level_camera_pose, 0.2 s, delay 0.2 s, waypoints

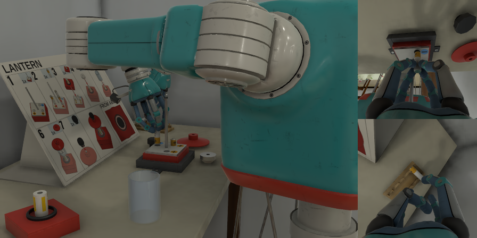R -100 273 1316, -38 91 18, 42 -1 91, 6, tips 0 23 85, 20 0 123, 0 43 123, -20 0 123. L -57 267 1006, 35 92 -15, -34 28 90, 11, tips 0 12 123, 12 0 123, 0 -12 122, -13 0 122. Base. Camera 357, 0 24 97, 100 0 0
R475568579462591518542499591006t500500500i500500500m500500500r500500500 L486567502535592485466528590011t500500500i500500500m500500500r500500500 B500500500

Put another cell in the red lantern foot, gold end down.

R475568579462591518542499591007t500500499 L487569501534593485466528590000t500493496i489502494m501506497r506502497
